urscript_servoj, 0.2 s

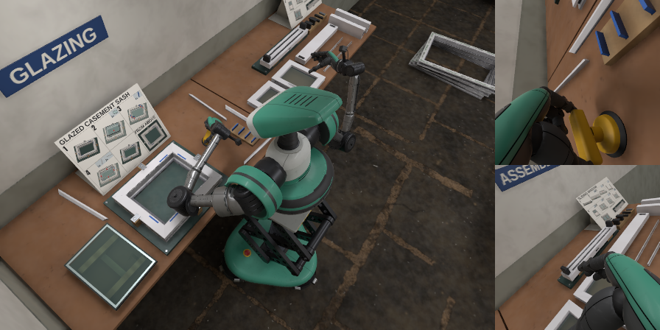R joints -16 29 98 135 81 -91 60, 253 -527 303, 78 35 -52, 41 -91 0, 96, tips 15 -12 123, 21 106 124, 4 106 125, -13 107 122, -28 104 102. L joints 65 26 -72 117 25 -74 6, 486 -46 59, 48 22 -85, -41 91 0, 53, tips 15 0 126, 15 -93 127, 6 -43 72, -10 -40 64, -21 -39 58. Torso joints 202. Base. Camera -185 644 1263, 29 -46 -84, -80 -60 5
servoj([-0.2757, 0.5006, 1.7186, 2.3620, 1.4178, -1.5914, 1.0549]) # right
rq_move(0) # right
set_thumb([0.015, -0.012, 0.123]) # right
set_index([0.021, 0.106, 0.124]) # right
set_middle([0.004, 0.106, 0.125]) # right
set_ring([-0.013, 0.107, 0.122]) # right
set_little([-0.028, 0.104, 0.102]) # right
servoj([1.1317, 0.4603, -1.2543, 2.0430, 0.4355, -1.2932, 0.1039]) # left
rq_move(113) # left
set_thumb([0.015, 0.000, 0.126]) # left
set_index([0.015, -0.093, 0.127]) # left
set_middle([0.006, -0.043, 0.072]) # left
set_ring([-0.010, -0.040, 0.064]) # left
set_little([-0.021, -0.039, 0.058]) # left
set_torso([0.202])
set_base([0.000, 0.000, 0.0000])

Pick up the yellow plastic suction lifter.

servoj([-0.2758, 0.5008, 1.7177, 2.3612, 1.4173, -1.5909, 1.0546]) # right
servoj([1.1317, 0.4592, -1.2552, 2.0410, 0.4355, -1.2929, 0.1036]) # left
rq_move(153) # left
set_thumb([0.018, -0.044, 0.121]) # left
set_index([0.018, -0.052, 0.124]) # left
set_middle([0.006, -0.043, 0.068]) # left
set_ring([-0.010, -0.040, 0.060]) # left
set_little([-0.021, -0.040, 0.055]) # left
set_base([0.000, 0.000, -0.0004])
